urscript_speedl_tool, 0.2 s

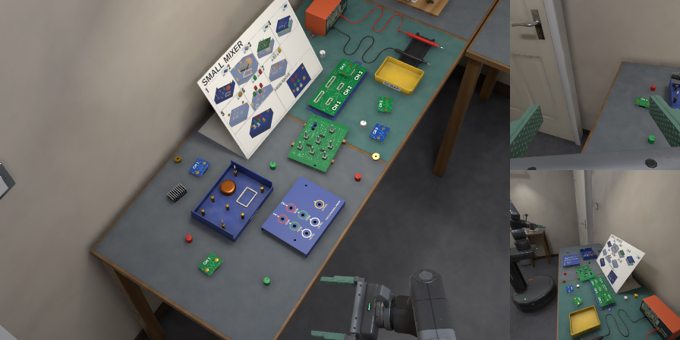R 65 1345 497, -93 29 21, 22 -3 98, 110. Base. Camera 1652, -5 85 53, 100 6 0

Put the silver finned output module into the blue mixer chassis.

speedl(in_tool([0.000, 0.001, 0.003, 0.00, 0.00, 0.00]), a=5)
rq_move(0)
set_base([0.110, -0.263, -0.06])
